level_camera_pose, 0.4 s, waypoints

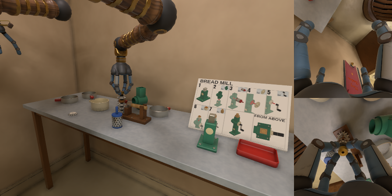R -156 198 888, 0 100 -1, 97 0 -24, 34, tips 0 -27 179, 27 0 179, 0 27 179, -28 0 179. L -891 -24 876, 0 100 0, 82 0 -58, 195, tips 0 110 179, 110 0 179, 0 -110 179, -110 0 179. Camera 365, 1 26 97, 100 -3 0
R461550472500600499597500476034t500500500i500500500m500500500r500500500 L277494469500600500582500442195t500500500i500500500m500500500r500500500

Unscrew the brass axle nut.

R461550472500600500586500449011t500508500i491500500m500495500r508500500
